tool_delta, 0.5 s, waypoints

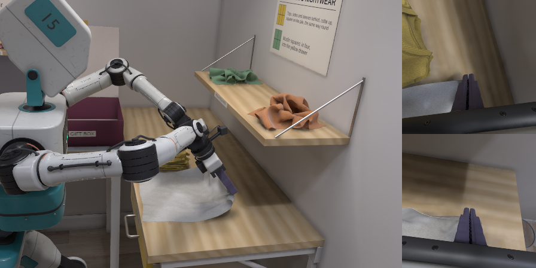R 160 620 1125, 59 79 15, 25 0 -97, 2. L 87 627 1377, 54 76 35, 80 -60 5, 2. Base. Camera 1504, 3 36 93, 100 -9 0

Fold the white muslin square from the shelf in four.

R514503497501501500502 L502508489500501501503 B500500500
